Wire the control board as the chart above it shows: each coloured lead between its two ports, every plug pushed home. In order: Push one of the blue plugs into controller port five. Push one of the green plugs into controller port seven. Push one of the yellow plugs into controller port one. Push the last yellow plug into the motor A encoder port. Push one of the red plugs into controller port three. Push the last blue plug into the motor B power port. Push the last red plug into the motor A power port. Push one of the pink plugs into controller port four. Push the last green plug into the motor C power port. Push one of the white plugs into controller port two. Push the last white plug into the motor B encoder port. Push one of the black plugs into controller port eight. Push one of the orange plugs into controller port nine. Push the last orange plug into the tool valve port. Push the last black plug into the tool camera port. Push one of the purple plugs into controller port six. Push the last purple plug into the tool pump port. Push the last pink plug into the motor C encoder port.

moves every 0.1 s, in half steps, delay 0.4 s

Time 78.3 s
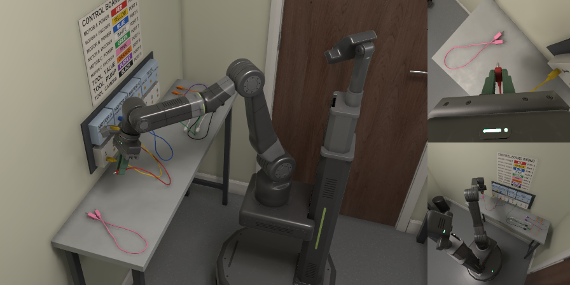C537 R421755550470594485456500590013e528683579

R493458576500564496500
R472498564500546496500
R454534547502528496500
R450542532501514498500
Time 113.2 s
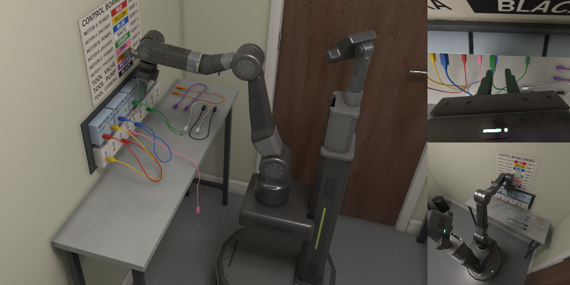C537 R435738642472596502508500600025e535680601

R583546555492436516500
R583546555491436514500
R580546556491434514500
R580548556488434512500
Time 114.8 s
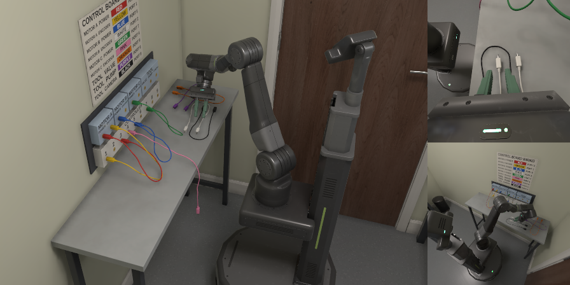C537 R486787669488577437402500519025e529690636

R501498498
R501498498500500500500
hold
hold
R500498496
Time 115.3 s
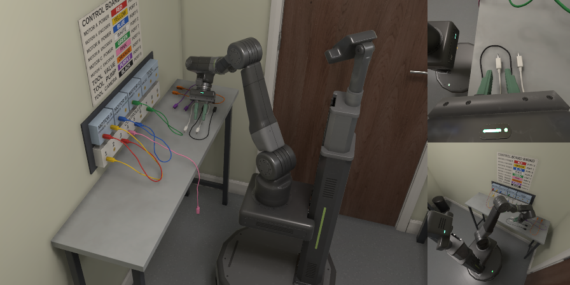C537 R485787668488577437402500518025e529691636

hold
hold
hold
R498520481
R495538464
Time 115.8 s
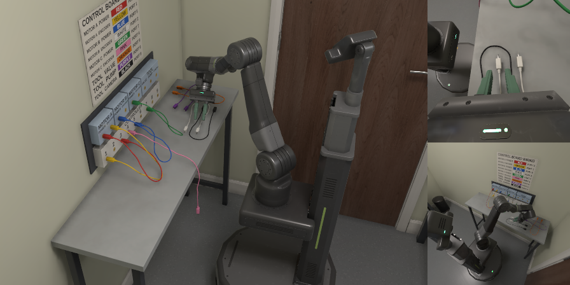C537 R485787668488577437402500519025e529690636

R495540460
R498532468
R500520482
hold
hold
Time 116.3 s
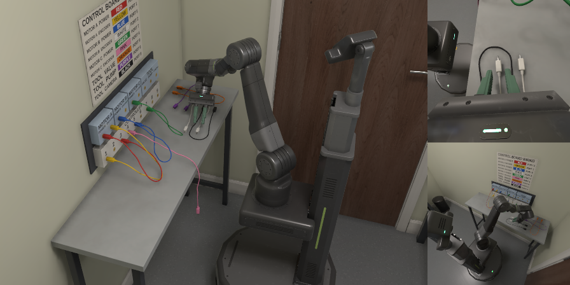C537 R484793663488576437402500518025e527691635

R501498498500500500475
hold
hold
hold
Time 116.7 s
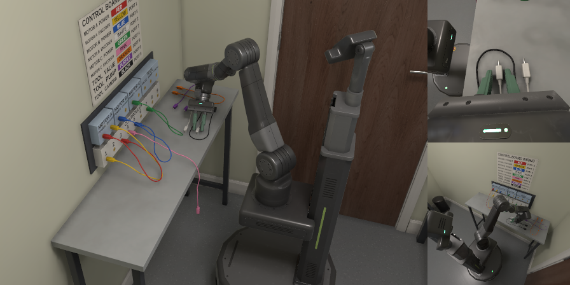C537 R484796660488576437402500519025e526691635

hold
hold
hold
hold
R502470514
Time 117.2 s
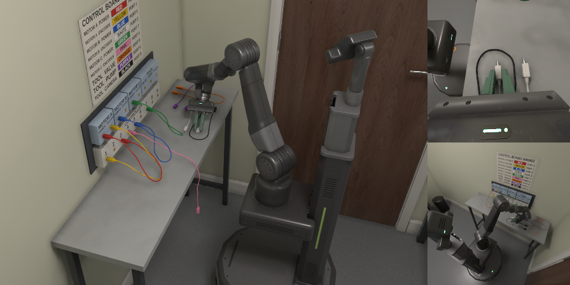C537 R484796660488576437402500519013e526691635

R505438531
R511410547
R511392552500502500500
R495380533500516500500
R479374508500534500500
R469370490500544500500
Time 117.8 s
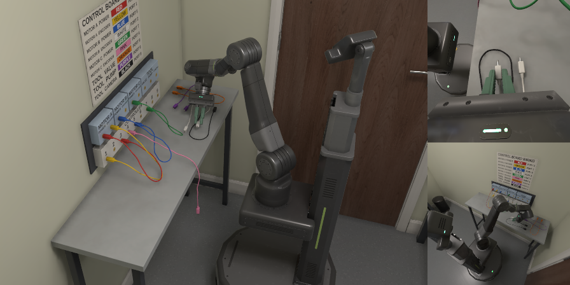C537 R485785667488577437402500519013e530689634

R465372481499548502500
R461374479499550502500
R460374477498552504500
R454380467495554506500
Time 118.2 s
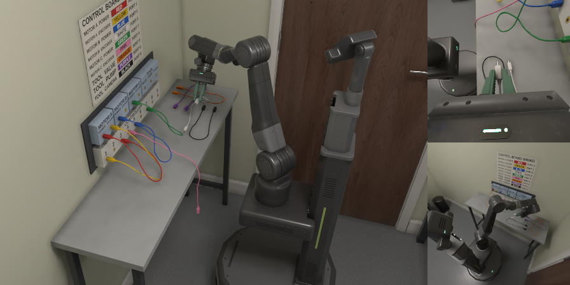C537 R482758671475577441408500539013e538684626

R448386456491556509500
R445392448492558512500
R442396440492558516500
R444410427492556516500
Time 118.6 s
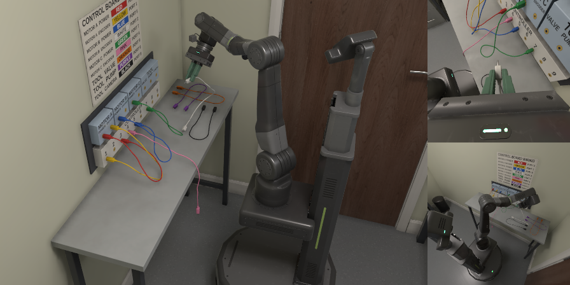C537 R472731665453575454430499571013e548679612

R446428417495554511500
R449456403498550504500
R450480395499542497500
R451498393499538493500
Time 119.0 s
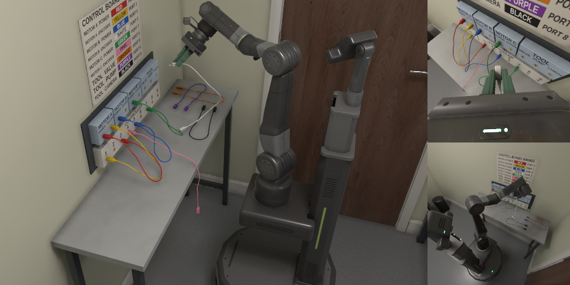C537 R460709652430567475466499594013e561676595

R451510393500536491500
R455532395501532494500
R462556402502528496500
R470580413500520500500
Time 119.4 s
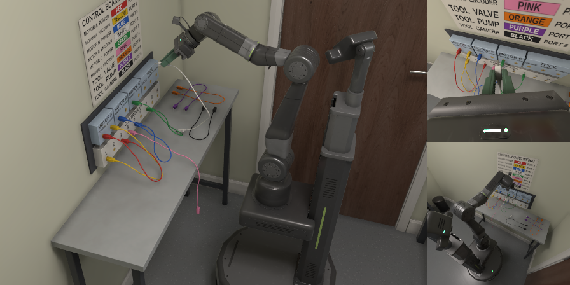C537 R449703631427568499499501600013e574677590

R473596421499514502500
R471606431498512499500
R466610437497510496500
R462614449497506492500
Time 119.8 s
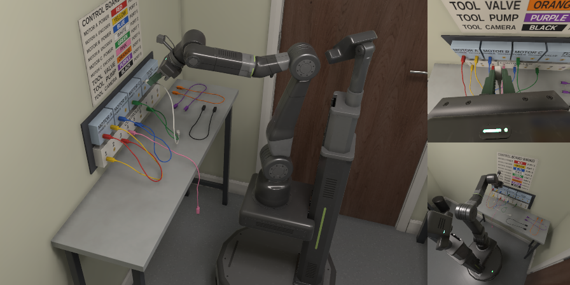C537 R441714609431571515520499598013e573677595

R460618459497504492500
R459622470497502492500
R457620478497502492500
R452608493
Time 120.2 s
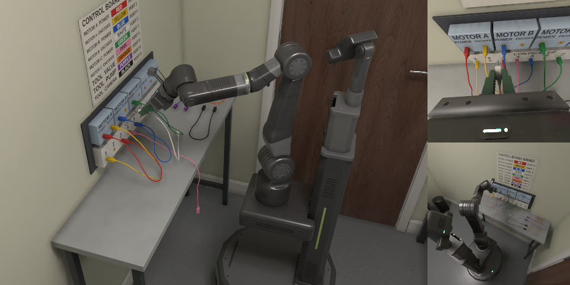C537 R434738595434572519527499596013e561676593

R449592505499500497500
R450562512498500499500
R456536514
R475514510
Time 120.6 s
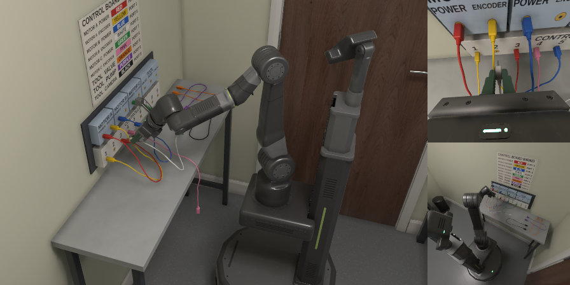C537 R424763590438576520529499596013e541678588

hold
hold
R502498501
hold
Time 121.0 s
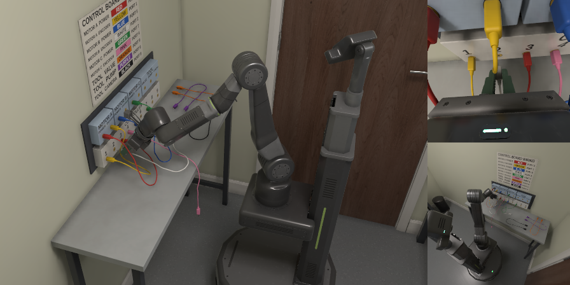C537 R414773592439577519529500596013e529682586

hold
R501498503
hold
hold
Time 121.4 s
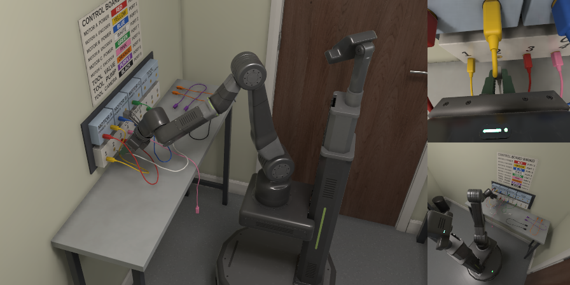C537 R414773592439577519529500596013e529682586

hold
hold
hold
hold
